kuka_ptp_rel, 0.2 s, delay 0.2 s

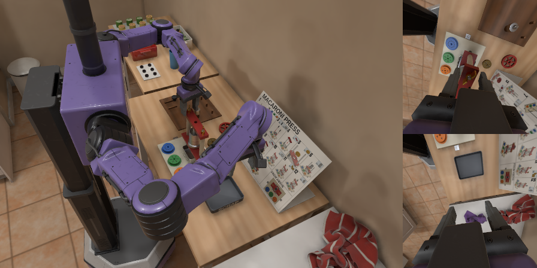R joints 141 66 47 116 -37 -106 -27, 439 -300 1108, -1 0 -100, 98 21 -1, 70. L joints 80 39 99 126 -54 -120 -122, 362 78 1018, -1 1 -100, 93 37 0, 46. Torso joints 813. Base. Camera 159 -769 1825, 20 64 -74, 97 -24 5

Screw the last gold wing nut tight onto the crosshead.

R: PTP_REL {A1 -0.07, A2 -0.01, A3 0.00, A4 0.01, A5 -0.08, A6 0.09, A7 -0.02}
L: PTP_REL {A1 3.43, A2 0.32, A3 -3.13, A4 0.30, A5 -0.25, A6 3.64, A7 22.26}
